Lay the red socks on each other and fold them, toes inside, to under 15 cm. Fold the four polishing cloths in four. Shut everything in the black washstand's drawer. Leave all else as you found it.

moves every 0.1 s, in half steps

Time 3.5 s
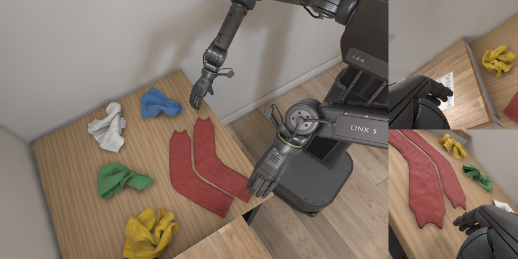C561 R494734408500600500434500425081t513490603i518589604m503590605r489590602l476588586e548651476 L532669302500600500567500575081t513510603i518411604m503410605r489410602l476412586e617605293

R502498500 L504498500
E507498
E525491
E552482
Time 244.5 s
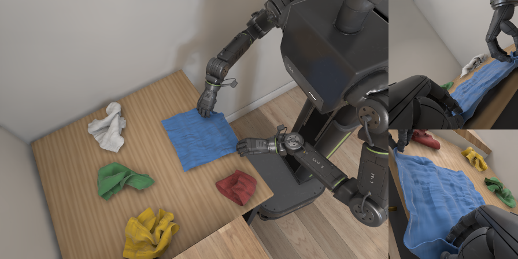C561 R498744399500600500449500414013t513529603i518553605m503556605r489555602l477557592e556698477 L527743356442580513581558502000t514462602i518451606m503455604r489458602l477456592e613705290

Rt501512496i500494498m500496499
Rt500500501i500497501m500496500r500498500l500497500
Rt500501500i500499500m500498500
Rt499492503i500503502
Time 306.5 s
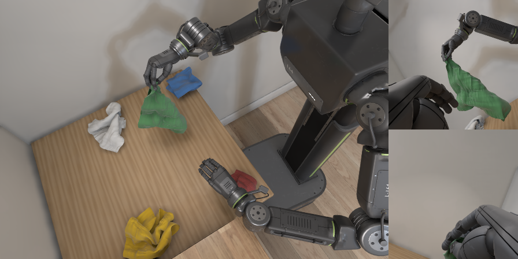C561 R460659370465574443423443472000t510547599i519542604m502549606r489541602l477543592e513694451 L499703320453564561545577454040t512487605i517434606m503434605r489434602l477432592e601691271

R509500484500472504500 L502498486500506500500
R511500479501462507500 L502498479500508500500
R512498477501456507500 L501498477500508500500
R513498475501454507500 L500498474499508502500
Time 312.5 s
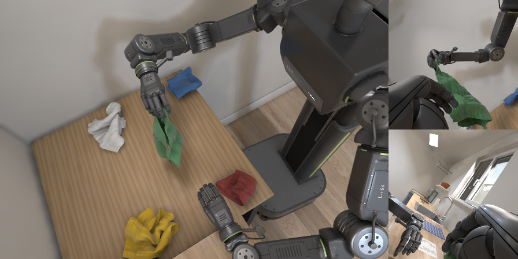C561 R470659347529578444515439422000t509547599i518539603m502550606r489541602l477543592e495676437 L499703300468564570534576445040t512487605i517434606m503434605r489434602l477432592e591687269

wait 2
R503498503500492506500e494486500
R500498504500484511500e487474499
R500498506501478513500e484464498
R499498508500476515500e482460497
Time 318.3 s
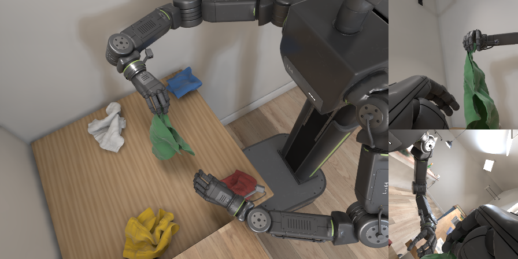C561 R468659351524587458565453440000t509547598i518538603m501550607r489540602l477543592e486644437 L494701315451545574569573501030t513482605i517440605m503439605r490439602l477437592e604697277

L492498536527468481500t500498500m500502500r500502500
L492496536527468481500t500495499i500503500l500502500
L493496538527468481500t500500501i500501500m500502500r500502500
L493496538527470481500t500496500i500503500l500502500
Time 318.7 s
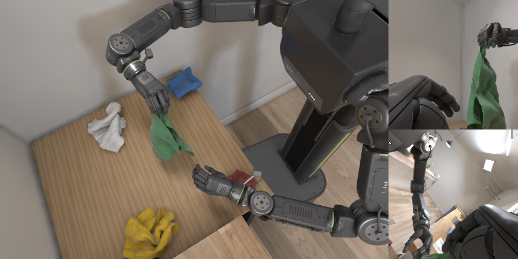C561 R468659351524587458565453440000t509547598i518538603m501550607r489540602l477543592e486644437 L492701320444541572574564521024t513478604i517442605m503441605r490441602l477439592e606698278

L492498536527472481500t500501500i501500500
L496498526521478487500t500501500
Li500499500
hold
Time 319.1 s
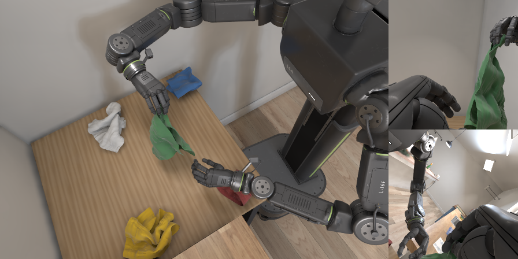C561 R468659351524587458564453440000t509547598i518538603m501550607r489540602l477543592e486644437 L490701325437536568574553541023t513478604i518443605m503442605r490442602l477440592e605698278

hold
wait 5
L503500499
hold
hold
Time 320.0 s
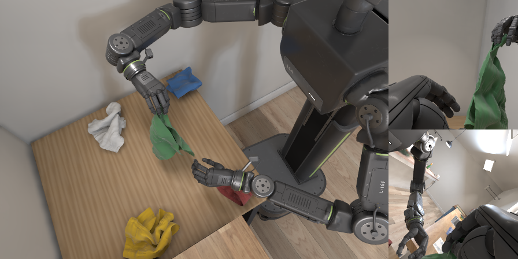C561 R468659351524587458564453440000t509547598i518538603m501550607r489540602l477543592e486644437 L490701325436536568574552542024t513479605i517443605m503442605r490442602l477440592e605698278

hold
L492504514m500501500
L482510527t500499500m499500500r500501500l500501500
L473516539t500494499i500503500m500501500
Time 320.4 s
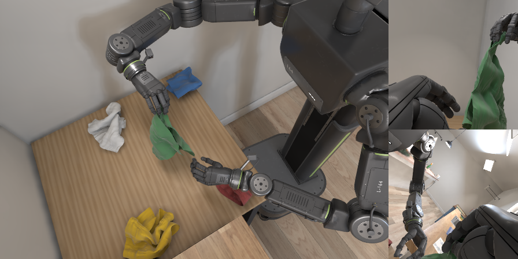C561 R468659351524587458565453440000t509547598i518538603m501550607r489540602l477543592e486644437 L489702328436536568574552542023t513478605i517443605m503443605r490443602l477441592e603699279

L469520543t500498500i500502500m500502500r500502500l500502500
L468518545t500496499i500502500
L471518544t500502500m500501500
L481512531
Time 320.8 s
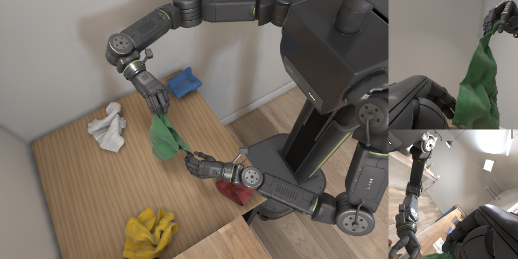C561 R468659351524587458565453440000t509547598i518538603m501550607r489540602l477543592e486644437 L483705334436536568574553542018t513476604i517445605m503444605r490444602l477442592e598703284

L490508520
L497502507
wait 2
Lt500498500i500501500m500502500r500501500l500502500
Lt500496499i500502499m500501499
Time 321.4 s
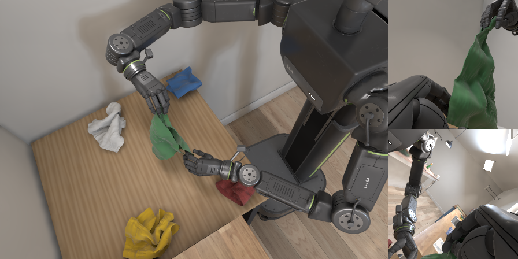C561 R468659351524587458564453440000t509547598i518538603m501550607r489540602l477543592e486644437 L482706336436536568574552542019t513476604i517445605m503445605r490445602l477443592e596704286

Lt500499500i500501500m500501500r500501500
Lt501496499i500503499m500501499
Lt501491498i500505499m500503500r500502500l500502500
Lt500501500i500499500m500500501
L502498501t500497499i500501500m500501500r500505500l500505500
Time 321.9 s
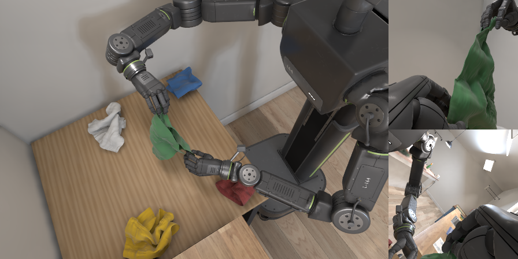C561 R468659351524587458564453440000t509547598i518538603m501550607r489540602l477543592e486644437 L482706336436536568574552542011t513471603i517448604m503447605r490447602l477446592e596704286

Lt499504502i500498501m500500501r500501500l500500499
Lt500497500i500501500m500502500r500504500l500504500
Lt501490497i500505499m500503499
Lt500500501i500501501m500502500r500500499l501500500
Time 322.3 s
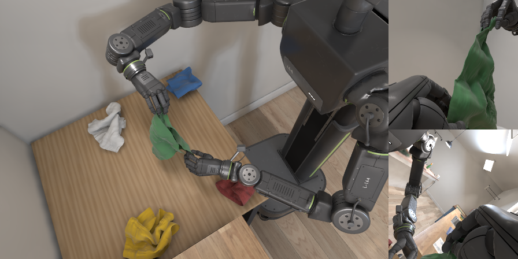C561 R468659351524587458564453440000t509547598i518538603m501550607r489540602l477543592e486644437 L482706336436536568574552542005t513467602i517450604m503449605r490451602l476450592e596703286

L502498501t500500501i501500500r500503500l500501500
Lt500496499i500502499m500503499l500502500
L502496501t500501500i500501500m500501500r500502500l500502500
Lt500495498i500504499m500502499r500503500l500504500
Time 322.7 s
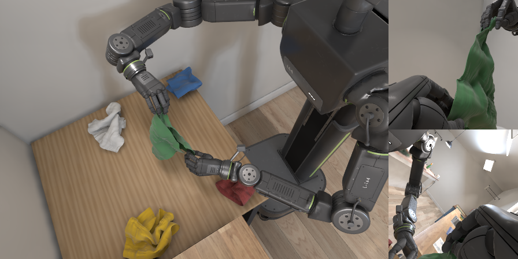C561 R468659351524587458564453440000t509547598i518538603m501550607r489540602l477543592e486644437 L482705336436536568574552542003t513467603i518451605m503451605r490453602l477451592e596703286

Lt499503502i500499501m500501501r500499500l500500499
Lt500502501m500500501r500502500l500502500
L500498500t501495498i500503499m500502499r500502500
Lt502484494i499509497m500505498r500504500l500503500
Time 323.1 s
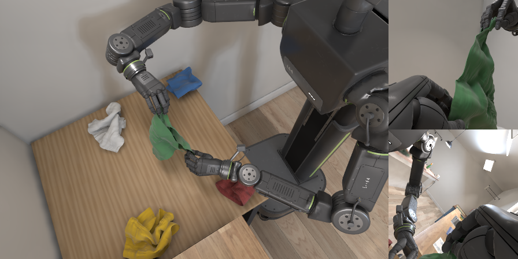C561 R468659351524587458564453440000t509547598i518538603m501550607r489540602l477543592e486644437 L482705336436536568574552542001t513466603i518453604m503452605r490455602l477453592e595703285

Lt502483493i499510497
Lt500504502i500498501m500499501r500499500l500499500
Lt501496499i500504499m500501500r500501500l500501500
Lt501489496i500508498m501504499
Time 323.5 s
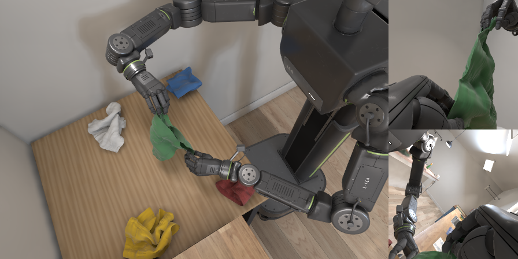C561 R468659351524587458564453440000t509547598i518538603m501550607r489540602l477543592e486644437 L482705336436536568574552542000t513465603i517453605m503453605r489456602l477454592e595703285

Lt502483493i500510496m501505498r500502500l500503500
Lm500505498
L502498501t502483493i499511496m500505498r500502500
hold
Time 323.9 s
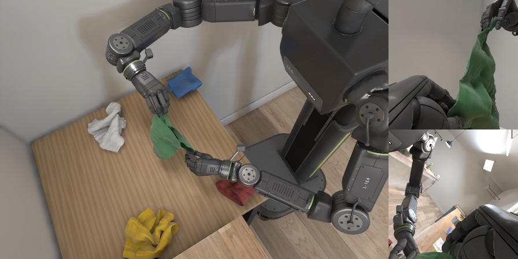C561 R468659351524587458564453440000t509547598i518538603m501550607r489540602l477543592e486644437 L482705336436536568574552542000t514463603i518452605m503455604r489458602l477456592e595703285

Lt501484492l500501500
Lt502483492i499512495m500505498
Lr500501500l500501500
hold
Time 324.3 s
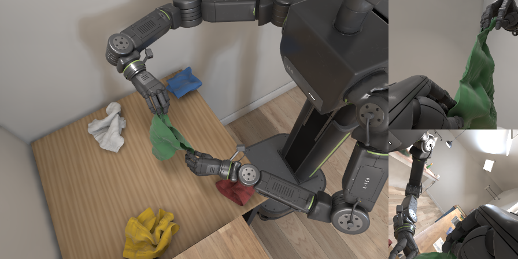C561 R468659351524587458564453440000t509547598i518538603m501550607r489540602l477543592e486644437 L482705336436536568574552542000t513463603i518452606m503456604r489459602l476457592e595703285

hold
Lm501504498
hold
hold
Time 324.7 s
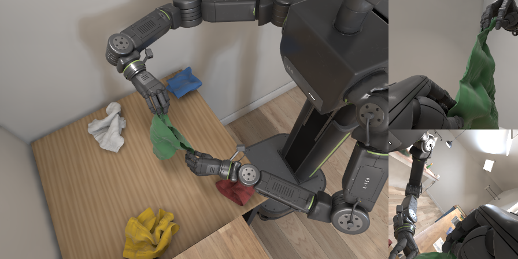C561 R468659351524587458564453440000t509547598i518538603m501550607r489540602l477543592e486644437 L482705336436536568574552542000t513463603i518452606m503456604r489460602l476458592e595703285

hold
hold
hold
hold
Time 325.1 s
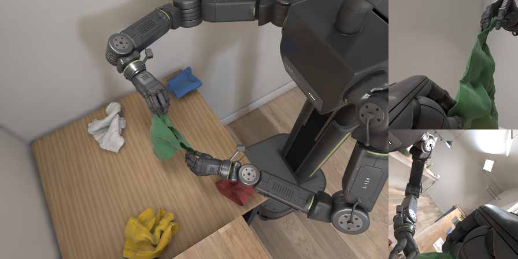C561 R468659351524587458564453440000t509547598i518538603m501550607r489540602l477543592e486644437 L482705336436536568574552542000t513463603i518452606m503456604r489460602l476458592e595703285

hold
hold
hold
hold
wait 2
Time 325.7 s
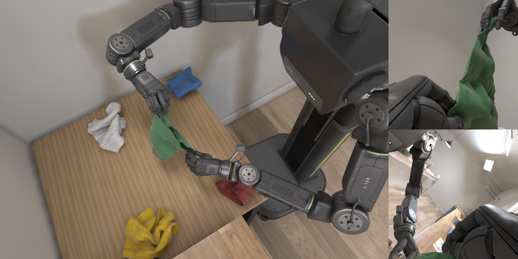C561 R468659351524587458564453440000t509547598i518538603m501550607r489540602l477543592e486644437 L482705336436536568574552542000t513463603i518452606m503456604r489460602l476458592e595703285

hold
hold
hold
hold
R489500506500512496500 L495488496494504498500
